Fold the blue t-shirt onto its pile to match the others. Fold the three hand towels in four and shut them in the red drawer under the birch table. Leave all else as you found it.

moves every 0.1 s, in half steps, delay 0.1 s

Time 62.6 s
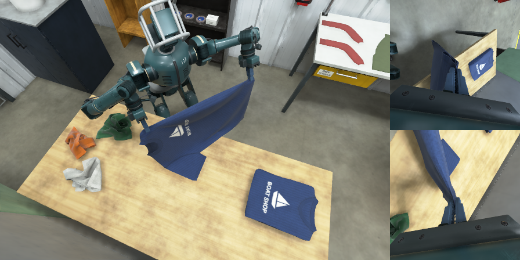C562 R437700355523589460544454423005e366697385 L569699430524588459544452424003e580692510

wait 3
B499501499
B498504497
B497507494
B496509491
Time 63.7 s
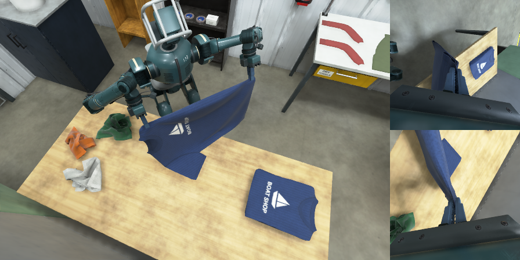C562 R436700362521589459541454421005e366697393 L570699430522588458541452422003e584692510

B490522480
B488524477
B487527475
B486529474
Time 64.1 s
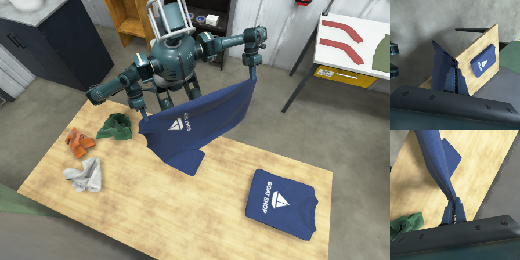C562 R434700371518589458536454419005e366697406 L573699432520588457536452420003e590692511

B485530473
B484532470
B484533468
B483535467
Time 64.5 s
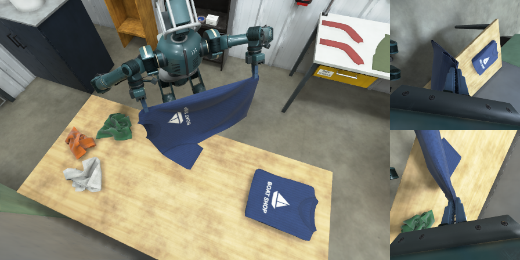C562 R432700385515589456529454416005e368697425 L576699434516588455529452417003e600692511

B483537466
B482539465
B481539464
B480540463
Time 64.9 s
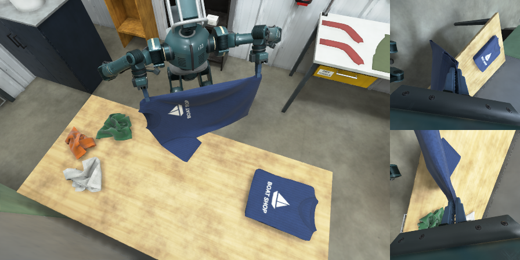C562 R432700401510589455520454414005e372697447 L580699435511588454520452414003e611692509

B480541462
B481541462
B481541461
B480542461
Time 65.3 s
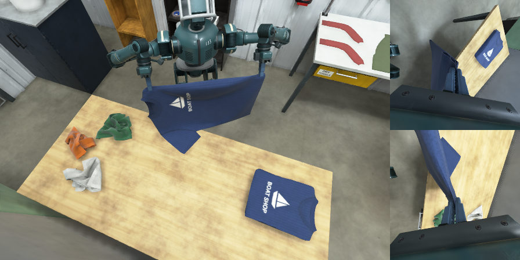C562 R434700419505589454510454412005e379697471 L584699436506588453510452413003e624692507

B480542461
B480542462
B480541462
B481540462
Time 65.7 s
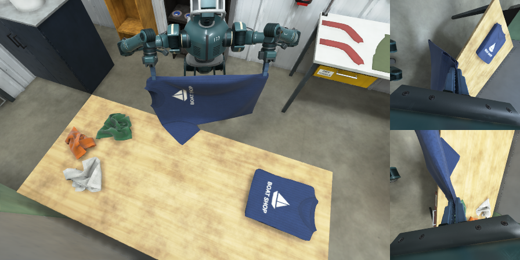C562 R438700438500589454500454411005e389697495 L589699437501588452500452412003e636692502

B481540463
B481540463
B481539465
B482537466
